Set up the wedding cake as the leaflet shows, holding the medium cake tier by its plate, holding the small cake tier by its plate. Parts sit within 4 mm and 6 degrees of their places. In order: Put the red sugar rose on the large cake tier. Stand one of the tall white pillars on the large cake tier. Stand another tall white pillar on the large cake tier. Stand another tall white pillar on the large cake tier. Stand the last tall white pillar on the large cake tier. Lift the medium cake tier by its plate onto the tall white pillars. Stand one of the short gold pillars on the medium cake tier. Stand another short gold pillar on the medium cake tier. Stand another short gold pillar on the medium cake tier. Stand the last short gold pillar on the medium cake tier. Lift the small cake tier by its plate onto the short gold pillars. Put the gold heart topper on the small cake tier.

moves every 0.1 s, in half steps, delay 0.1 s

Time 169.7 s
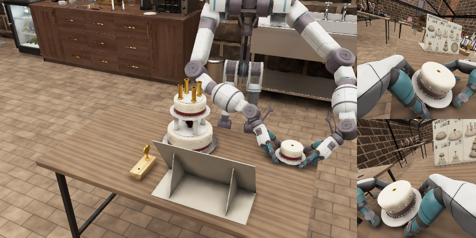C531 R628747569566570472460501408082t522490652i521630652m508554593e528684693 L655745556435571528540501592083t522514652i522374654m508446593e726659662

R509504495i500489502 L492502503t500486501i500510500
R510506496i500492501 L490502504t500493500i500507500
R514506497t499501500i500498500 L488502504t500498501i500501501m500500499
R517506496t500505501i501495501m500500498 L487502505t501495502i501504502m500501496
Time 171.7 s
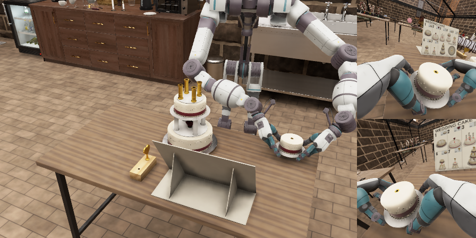C531 R627734568565571472460500409073t518495653i519620654m508556579e525682692 L650733558435571527540501592073t518505653i520379655m509444578e733654664

R456426518500504500500e442478508 L439426516502506501500
R452428521498508499500e444484516 L432432517502510501500t506493502i501507501
R447430523498510499500e444486520 L428436518502512501500
R444434526500510500500e445486523 L425438519502514501500
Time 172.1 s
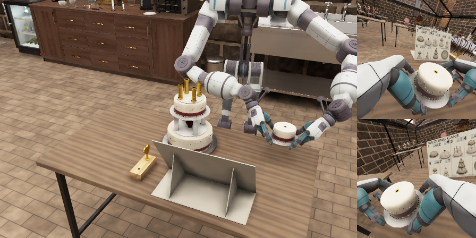C531 R617720572563571468455500411073t518494653i519620654m508556579e513677694 L639718561436571530543501590073t518505653i520380655m509444578e737645662

R442436526500510500500e447486523 L423436518500514500500
R442436524501512498500e450484522 L421436517500512500500e484468472
R442438526501512498500e451482523 L422438520502512501500e481470473
R442436526498510499500e451480523 L422438520502512501500t507492502e477474471
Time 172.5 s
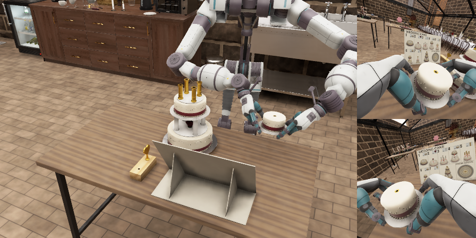C531 R603707577561571464448501415073t518495653i520620654m508556579e501674699 L624705564439571535551501586073t519505653i520380655m509444578e734639657

R444436524498510499500e454478522 L422438520502512501500e475476472
R444436524500510500500e457478521 L423438518500512500500e473476471
R442434524500512500500e457476519 L422436520500512500500e471476471
R442436524500512500500e457474519 L422438520502512501500e469476470
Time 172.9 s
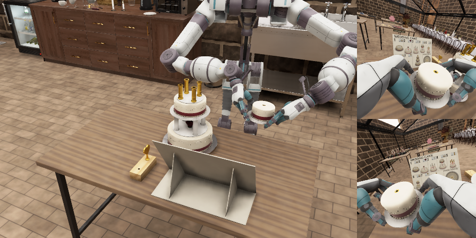C531 R590694582558570459442500419073t518495653i520620654m508556579e491670704 L610693567443571540558501581073t519505653i519380655m509444578e730634652

R444438524500510500500e459474520 L422440520502512501500e465476470
R442436524500510500500e459472520 L422436520500512500500e463474469
R442434524498512499500e461470521 L422434520500512500500e460474470
R442436524498512499500e462470519 L422438522500512500500e458476470
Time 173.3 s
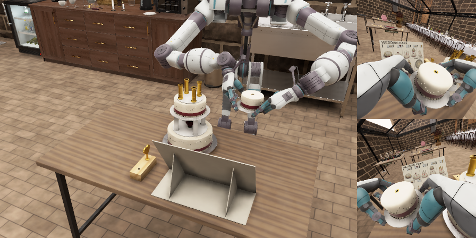C531 R579684586555570455436500423073t518495653i520620654m508556579e482664709 L598682570446571545564501577073t519505653i519380655m509444578e723629646

R442436524500510500500t505507501 L422438520502512501500e456476471
R442436524500510500500 L422438520502510501500
R443434522499512502500 L422438520500510500500
R443436522499512502500 L422436520500512500500
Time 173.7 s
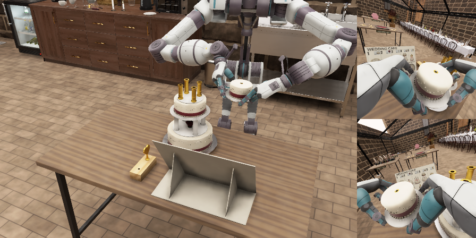C531 R564669592550570449429500430072t518495653i520620654m508556579e474658714 L582668574450571550571501571073t520505653i519380655m509444578e715624640

R442438524500510500500e466464520 L422438522500512500500e445472471
R440440525500510500500e463462526 L417440522500512500500e442470472
R435446525500512500500e464462530 L414448525500512500500e437474474
R431454525500512500500e463466537 L411456526500510500500e432480476
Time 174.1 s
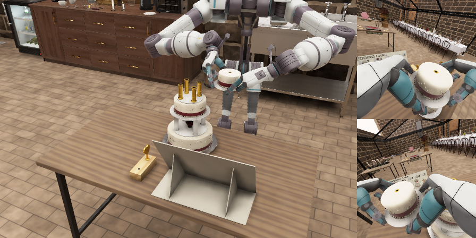C531 R551657597546570445423500436072t518495653i519620654m508556579e466651719 L567656578455571554577501564073t520505653i519380655m509444578e704619634

R428462527500510500500e463468543 L407462526500510500500e428484476
R426470528500510500500e464468550 L404472527500510500500e420488478
R421480528500512500500e464470554 L402480528500512500500e416492483
R421486528498512499500t505507502i501491502e466470560 L402486528500510500500e413494485
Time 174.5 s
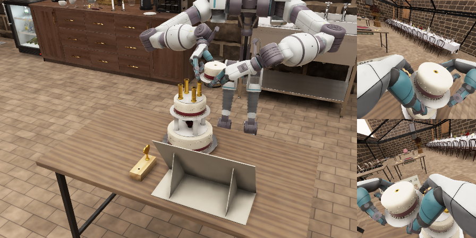C531 R535651603541570442418500442072t518495653i519620654m508556579e459645729 L549650582459571557582500558073t520505653i519380655m509444578e689616630

R421496528500510500500e467470564 L401494530500510500500e414498488
R422500526500506500500e468468567 L404500532e419500492
R425502523e470468566 L412504530500504500500e431500495
R438508520e477472560 L426510526e444502498
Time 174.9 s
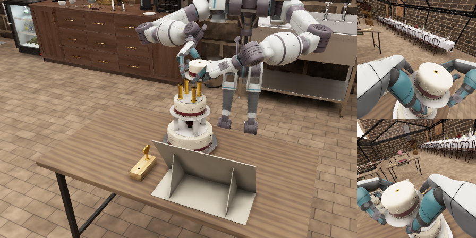C531 R518651608538570440415500447073t518495653i518620654m508556579e452638742 L531649587463571560585500552073t520505653i519380655m509444578e672615627

R458514513e485482541 L448516522e461506499
R476512505e494490526 L468514515499498502500e480506502
Re499496508 L485508509
R503500497
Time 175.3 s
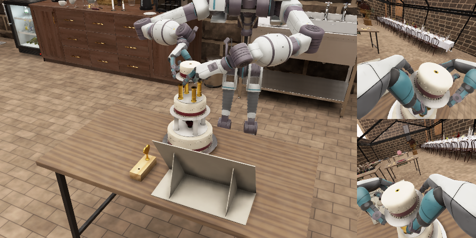C531 R509653611538570440415500447072t519495653i518620654m508556579e448633753 L522652590463571560585500552073t520505653i519380655m509444578e663616627

hold
L495500507
R505500498497500501500 L495502507
R507506499496500505500 L498508506498498504500
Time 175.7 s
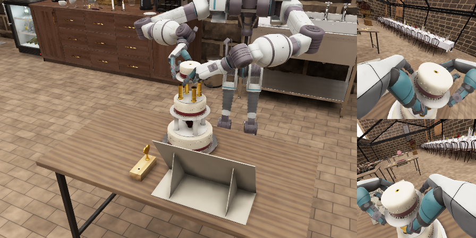C531 R509654611537570439415500448073t519495653i518620654m508556579e448633753 L522652590463571560585500552073t520505653i519380655m509444578e663617627

R510510498497500507500 L500512506497498507500
R510510496497498507500 L502512505496498509500
R510506496496498505500 L502508505497498507500
R508504497497500503500
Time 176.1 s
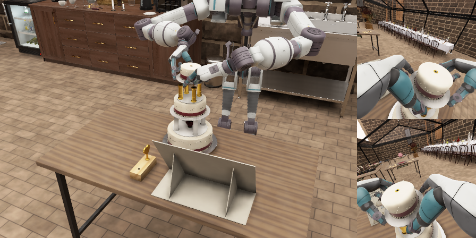C531 R509656611535571438415495447072t519495653i518620654m508556579e448634753 L522654590460571558585505553073t520505653i519380655m509444578e665620628

hold
Rt504506501i503491502
hold
R503500497 L495500507
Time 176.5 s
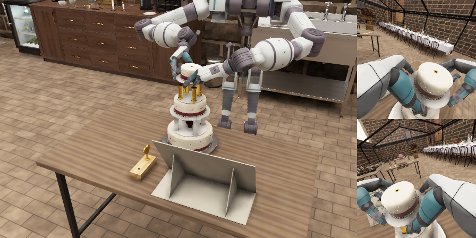C531 R510656611534571438415494447073t519495653i519620654m508556579e449635753 L522655590459571557585506553073t520505653i519380655m509444578e666621628

R504502495 L495502507
R504504495498498499500 L495504507
R505506498 L495506507
R503506497 L493506506
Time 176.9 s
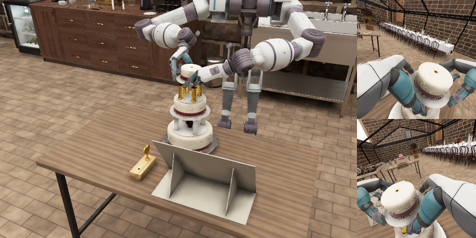C531 R509657611534570438416494447073t518495653i519620654m508556579e449636753 L523656590459571557585506553073t520505653i519380655m509444578e666621628

R503504497 L491506505
R502504496 L491504505
R502504496 L493504506
R503504497501500498500 L493504506
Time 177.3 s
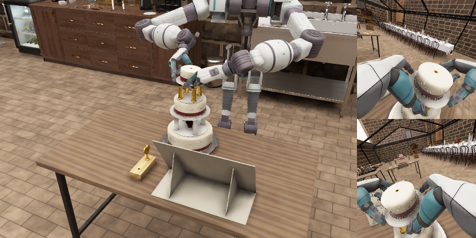C531 R509659610534570437415494447073t518495653i519620654m508556579e449636754 L522657590459571557585506553073t520505653i519380655m509444578e665622628

R505504498502500496500 L493506506502500496500
R505504498501500492500 L493506506501500492500
R503504497502498490500 L493504506502500490500
R503504497502498490500 L493502506504498491500
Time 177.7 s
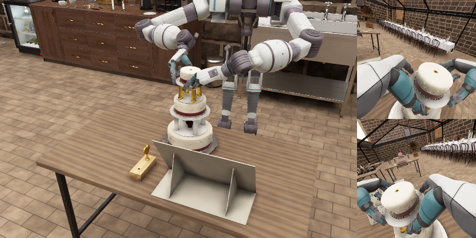C531 R509660610536570438415497447073t518495653i519620654m508556579e449636754 L522659590461572558585504553073t520506653i519380655m509444578e664622628

hold
hold
R507496499500500500500
hold
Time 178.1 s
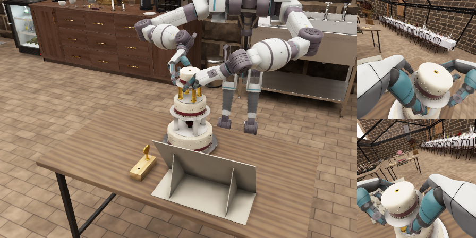C531 R509661610539569439415501447073t518495653i519620654m508556579e449636755 L522659590463572559585499553073t520506653i519380655m509444578e662620628

hold
L495498507
hold
Rt503506501i502493501 Lt505494501i501505501
R506500496t501502501i501497501 L496502505t502497501i500502501
R506506496t500499500i500501500 L495508507500500500500t500500501i500499500
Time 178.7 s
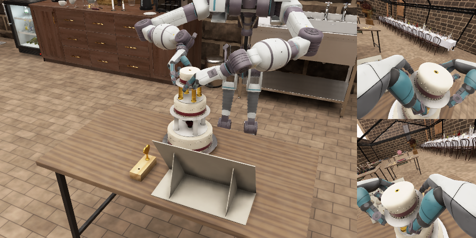C531 R509661611539569439415501447073t518495653i519620654m508556579e449636755 L522659590463572559585499553073t520506653i519381655m509444578e662620628

R504508500 L496512505t501500500
R501506503i501500500 L499510502t502500500i501499500
R495504513t502499500i501500500 L506506490t502499500
R488504523t501498500i500501500 L514504478t501501500i500498500e501498498
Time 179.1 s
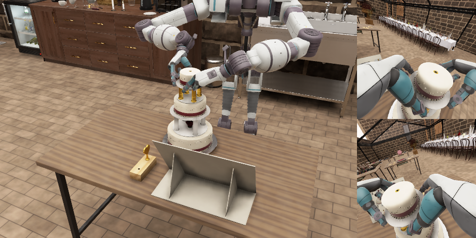C531 R509663611539569439415501447076t517493653i518623654m508556579e449637755 L521661590464572559585499553077t519508653i519379654m509444578e662621628

R479498539t501494499i500505499m500499503 L522496462t501505499i501494499m500501503e501494498
R474492548t502494499i502507499m500499507 L531490452i501493498m500502508e498492499
R473478549m500500507 L531478452t502504499i502495499m500502509
R474468546t502498500m500500508 L528468460m500501509
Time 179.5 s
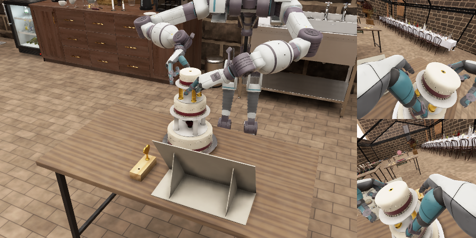C531 R505662617539569439415501447082t519488652i519627653m508555582e446631763 L526661583463572559585499553081t520512652i520374654m509445581e662621628

R481466535i501500500m500500507 L520466467m500500507
R486472524t501500500m500499506 L517472475
R493484512t501500500 L508484486m500499503
hold
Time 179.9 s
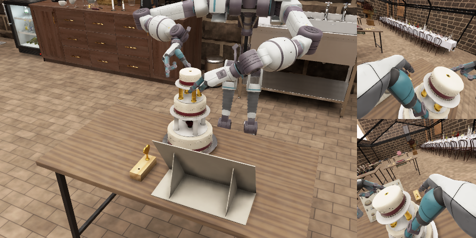C531 R501656625539569439415501447085t521486652i521629653m508555591e444622772 L530654576463572559585500553084t521513652i521371653m509446591e661618628

R500498500m500500501
hold
hold
L500498500
